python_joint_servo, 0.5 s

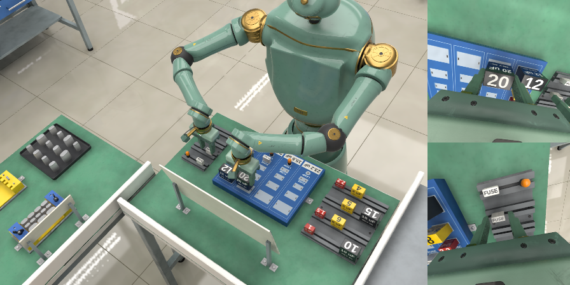R joints 77 49 -81 105 107 -104 91, 473 -241 52, -1 -1 -100, -5 -100 1, 40. L joints 80 0 -72 64 106 -119 97, 542 -22 89, -1 -1 -100, -5 -100 1, 56. Torso joints 292. Base. Camera 1229 506 1333, -47 -44 -76, -57 81 -12
right.servo_j([1.340, 0.860, -1.414, 1.834, 1.863, -1.822, 1.590])
right.gripper.move(0.040)
left.servo_j([1.392, -0.001, -1.254, 1.118, 1.842, -2.080, 1.697])
left.gripper.move(0.056)
torso.move(0.292)
base.move(0.000, 0.000, 0.000)

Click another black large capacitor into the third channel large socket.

right.servo_j([1.314, 0.850, -1.412, 1.817, 1.835, -1.793, 1.570])
left.servo_j([1.369, 0.002, -1.260, 1.122, 1.815, -2.059, 1.679])
left.gripper.move(0.046)
